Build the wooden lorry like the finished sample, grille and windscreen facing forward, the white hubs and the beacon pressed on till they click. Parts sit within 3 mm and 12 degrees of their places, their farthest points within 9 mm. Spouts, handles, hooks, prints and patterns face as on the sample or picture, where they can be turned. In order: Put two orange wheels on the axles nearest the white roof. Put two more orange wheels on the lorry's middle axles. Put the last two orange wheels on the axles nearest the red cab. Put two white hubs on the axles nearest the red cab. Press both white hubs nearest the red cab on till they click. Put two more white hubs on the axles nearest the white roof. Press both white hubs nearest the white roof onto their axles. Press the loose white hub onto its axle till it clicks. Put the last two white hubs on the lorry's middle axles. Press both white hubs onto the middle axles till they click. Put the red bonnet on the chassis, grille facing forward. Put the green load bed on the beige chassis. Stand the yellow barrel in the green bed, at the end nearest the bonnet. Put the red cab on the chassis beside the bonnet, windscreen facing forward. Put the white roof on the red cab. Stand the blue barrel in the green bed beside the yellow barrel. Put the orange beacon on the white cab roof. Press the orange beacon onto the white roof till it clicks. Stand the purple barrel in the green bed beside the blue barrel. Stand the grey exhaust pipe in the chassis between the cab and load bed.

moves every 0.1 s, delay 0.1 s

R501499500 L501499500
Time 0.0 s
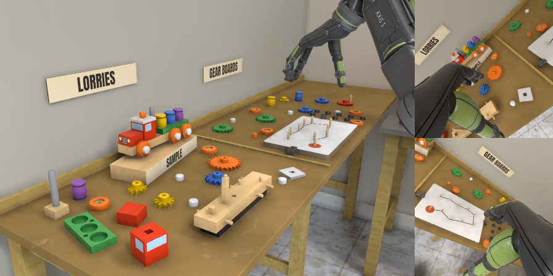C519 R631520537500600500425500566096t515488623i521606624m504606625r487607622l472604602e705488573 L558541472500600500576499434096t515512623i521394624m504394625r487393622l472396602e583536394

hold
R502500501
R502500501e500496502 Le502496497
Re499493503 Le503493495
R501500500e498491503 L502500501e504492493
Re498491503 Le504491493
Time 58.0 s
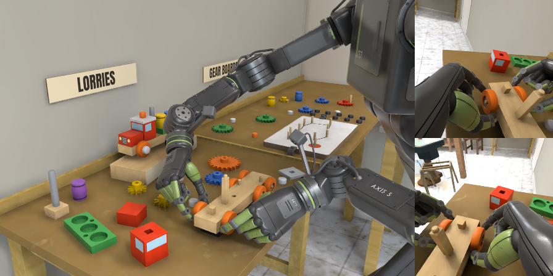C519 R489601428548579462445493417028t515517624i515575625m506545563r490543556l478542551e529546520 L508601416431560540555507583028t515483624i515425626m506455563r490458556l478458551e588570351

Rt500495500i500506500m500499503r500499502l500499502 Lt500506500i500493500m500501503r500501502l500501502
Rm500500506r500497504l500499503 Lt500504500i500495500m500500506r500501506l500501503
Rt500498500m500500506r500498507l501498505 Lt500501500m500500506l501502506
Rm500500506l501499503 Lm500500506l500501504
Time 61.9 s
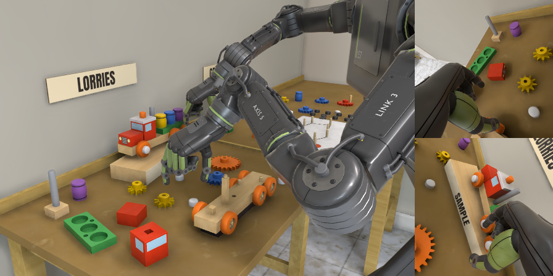C519 R488584523492599513405497470035t515512624i515581625m506544574r490540566l478539559e564514579 L485584431494600507596504526052t515499626i515406626m506456574r490459566l479461560e537557365

Lt501514497
hold
hold
hold
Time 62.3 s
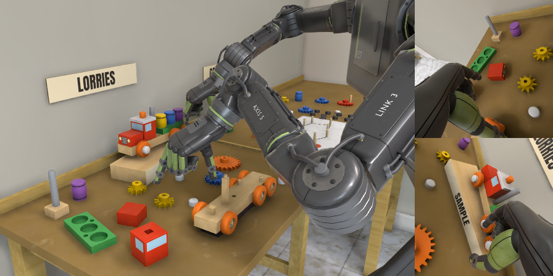C519 R488584523492599513405497470035t515512624i515581625m506544574r490540566l478539559e564514579 L485584431494600507596504526072t516512623i515394624m506456574r490459566l479461560e537557365

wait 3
Rt500496501i500505501
Rt500488501i500513501
Rt500481500i500520499
Rt500481498i500518497
Rt500487498
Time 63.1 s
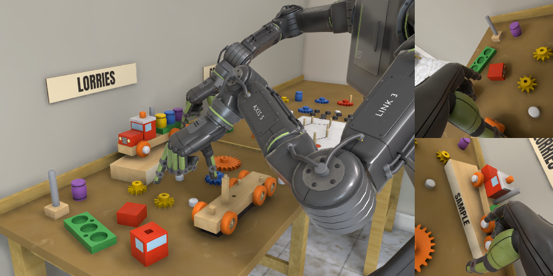C519 R488584523492599513405497470064t515494625i515601625m506544574r490540566l478539559e564514579 L485584431494600507596504526072t516512623i515394624m506456574r490459566l479461560e537557365

hold
hold
hold
hold
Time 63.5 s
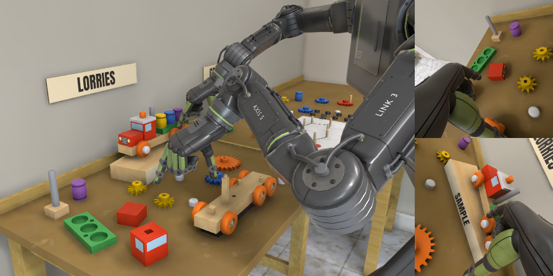C519 R488584523492599513405497470072t515488623i515605623m506544574r490540566l478539559e564514579 L485584431494600507596504526072t516512623i515394624m506456574r490459566l479461560e537557365

hold
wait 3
R509499520501501501500t500506502i500495502 L501501504495505499500t500494502i500506502
R517500542502503501500t500516501i500482497 L502502509490509497500t500483501i500517500
R521501553504504501500t500515500 L503503513487511497500t500483498
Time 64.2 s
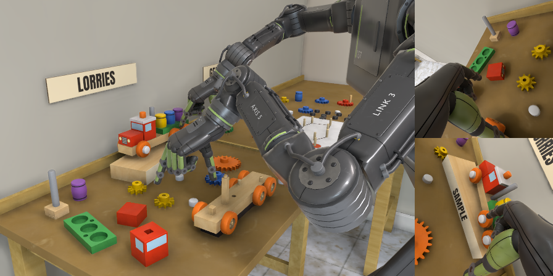C519 R492584532492599515404496472061t515494625i515597625m506544574r490540566l478539559e572513583 L485585433497600500598503520061t516506624i515402626m506456574r490459566l479461560e535556367

R521501555506505501500t500510498i500487491 L503503514485512498500t500488495i500511494
R521502555508507501500t500507493i501488485 L502504513485513498500t500491490i501512483
R520502554509508502500t501511486i502489488 L502505512485513498500t500490485i501511484
R520502552511509502500t501510485i502490493 L503506512485513499500t501488488i501509490
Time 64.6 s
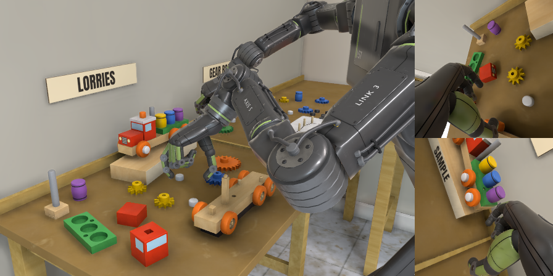C519 R501585557492596526402497481035t516510617i516577609m506544574r490540566l478539559e589511586 L486587438498597478600502500034t516488614i516422610m506456574r490459566l479461560e529554375

R520503552513511501500t501511489i501498499 L503506512486513501500t501488492i501508497e489493517
R520504553515513500500t500505497i500499499 L504507512486513502500t500498498i500501499m500500499e490493516
R520505553517515500500t499501500i500496499m500500499r500500499l501501499 L504507511485512502500t500497499i500503500m500501500
R519506553519516499500t500502499i500496500m500499500r501500500l501500500 L503508510485512502500m500501500
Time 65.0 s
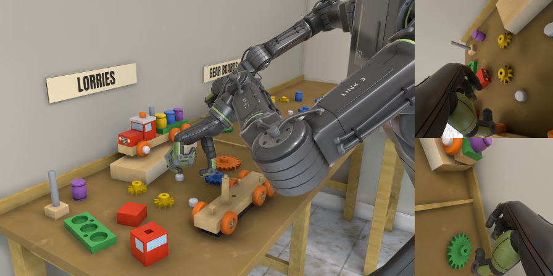C519 R509587582498588547400498500024t516519608i517573607m506544574r490540566l479539559e597509587 L487590443490590457598502480023t517480607i517427607m506457574r490459566l479461560e525551383

R519508552520517498500t501504498m500499500r501500500 L503509510486513503500t500497500m500500501
R518510550521518496500m500500501r500500501l500500501 L503510508487513504500t500501500m500499500
R516512546521518495500t500499500i500499500m500501500 L504511506487512504500t500499499i501504499m500499499r500500499l500500499
R512518536519516495500t500501500i501497499m500501499r499500499l500500499e468513497 L503513504489510504500t500499500i500501500m500500499r500501500l500499500
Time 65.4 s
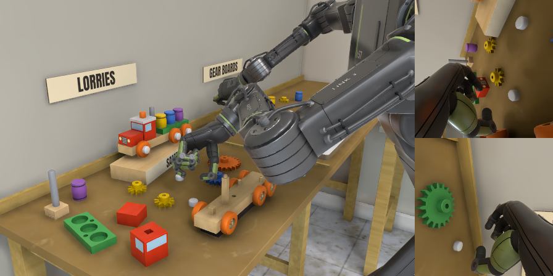C519 R518591605518570570403499526020t517522606i517570608m506543575r490540566l479539560e592512586 L487595446476578442592500462020t517478606i517430607m506456574r490459566l479461559e523551388

R508523525515512495500t499500500i500499500m500500499r500500499l500500499 L502513502493507503500t500498500i500502500l500500499
R503514513508507497500t500504499i500498499m500500499r500500499 L501508500497504502500i499498500m500500501r500500501l500500501
Rt500501500i499502500m500500501r500500501l500500501 Li500499500
Rm500500501
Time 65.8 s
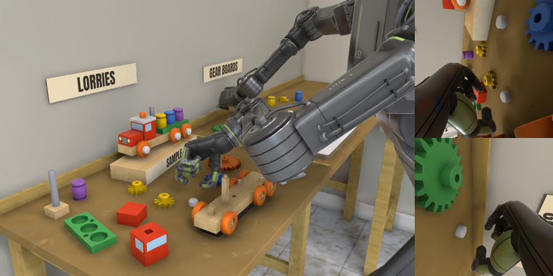C519 R520597613530559575407499537017t516524606i517568607m506544574r490540566l479539559e583516585 L487599447469573439589500455018t517476606i517430607m506456574r490460566l479461560e523551390

Ri500502501 L502499498
hold
hold
hold
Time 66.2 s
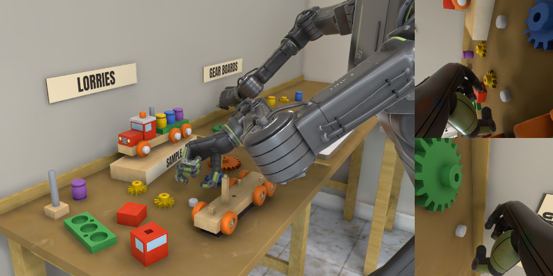C519 R520597613529559575407499537019t516524606i517570608m506544574r490540566l479539560e583516585 L487599447469573439589500455018t517476606i517430607m506456575r490460567l479461560e523551389

R499499499 L500500499
R500499499501500500500
hold
hold
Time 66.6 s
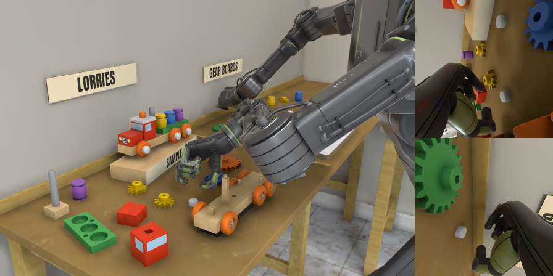C519 R520597613530558576407499537019t516524606i517570608m506544574r490540566l479539560e582516585 L487599447470573439589500455018t517476606i517430607m506456575r490460567l479461560e523551389

hold
R500512498 L501512499
R500524498 L501524499
R501523499 L501524499499500500500e504507505
R501515500 L501515499
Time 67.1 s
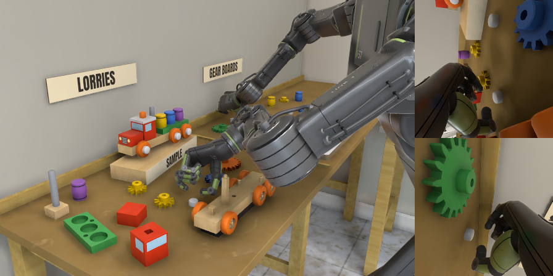C519 R520604612530558576407499537019t516524606i517570608m506544574r490540566l479539560e578520583 L487606447470573439589500455018t517476606i517430607m506456575r490460567l479461560e525554390

R501506499 L501506499
hold
L501499499
hold
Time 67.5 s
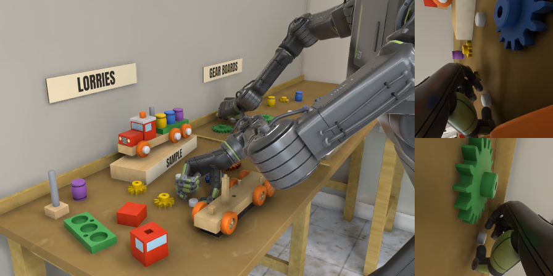C519 R520607612530558576407499537019t516524606i517570608m506544574r490540566l479539560e577521583 L487608447470573438589500455018t517476606i517430607m506456575r490460567l479461560e525555391

Rt501505500i500495500 Lt501495500i501505500
hold
Ri501495500 Li501505500
R501499499i501495500 L501499499i500505500
